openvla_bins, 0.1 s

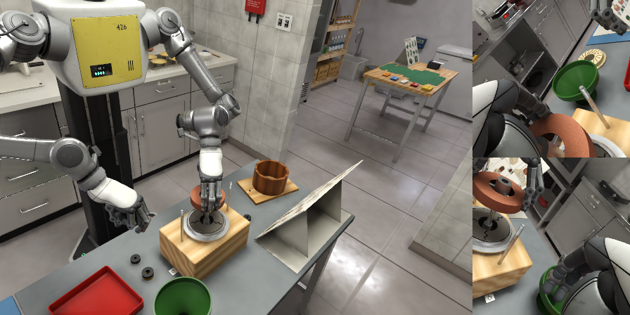R -278 172 777, -10 82 56, 98 16 -7, 40, tips 14 22 134, 26 79 135, 7 79 135, -11 43 71. L -96 115 916, -11 83 55, -20 -56 80, 98, tips 9 7 134, 25 -105 136, 7 -109 135, -11 -105 131. Base. Camera 865, 10 -83 -56

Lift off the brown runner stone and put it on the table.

128 128 128 128 128 128 100 128 128 128 128 128 128 128 128 128 128 128 128 123 121 134 128 131 130 204 128 128 128 128 128 128 128 128 128 129 128 128 128 128 128
